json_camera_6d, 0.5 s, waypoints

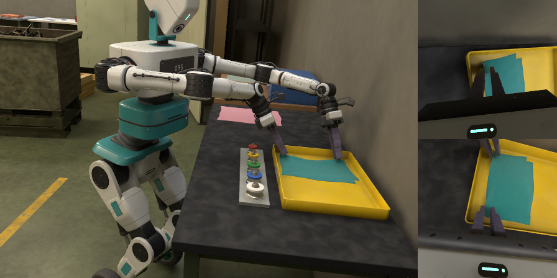R 288 44 1396, 49 84 24, -7 31 -95, 16. L 496 64 1392, 15 98 -9, -4 -9 -100, 16. Base. Camera 567, 7 -93 -36
{"right": {"position": [0.288, 0.044, 1.396], "rotation": [0.872, -0.444, -0.208, -0.065, 0.314, -0.947], "gripper": 0.016}, "left": {"position": [0.496, 0.064, 1.392], "rotation": [0.988, -0.150, -0.023, -0.036, -0.086, -0.996], "gripper": 0.016}, "base": [0.000, 0.000, 0.000]}

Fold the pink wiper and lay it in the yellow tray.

{"right": {"position": [0.274, -0.038, 1.373], "rotation": [0.876, -0.462, -0.139, 0.001, 0.289, -0.957], "gripper": 0.016}, "left": {"position": [0.493, -0.023, 1.382], "rotation": [0.988, -0.149, 0.040, 0.027, -0.088, -0.996], "gripper": 0.016}, "base": [0.000, 0.000, 0.000]}
